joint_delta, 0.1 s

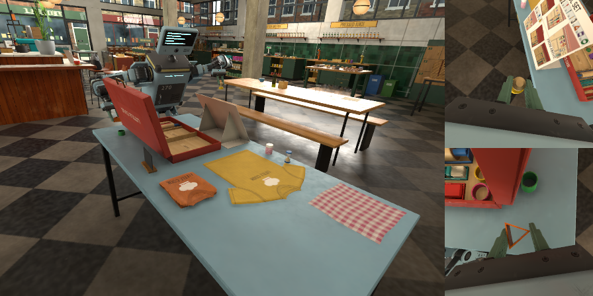R joints 141 119 -114 116 87 -63 -19, 347 -563 74, 44 12 -89, 28 -96 1, 43. L joints 151 65 -102 129 -101 65 -131, 514 238 290, 64 -22 -74, -33 -94 0, 25. Torso joints 358. Base. Camera 2024 -978 588, -70 58 -41, 63 78 4

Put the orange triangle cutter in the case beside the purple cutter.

R475514551589473439607485 L502500501499502501499486 T499 B500500500
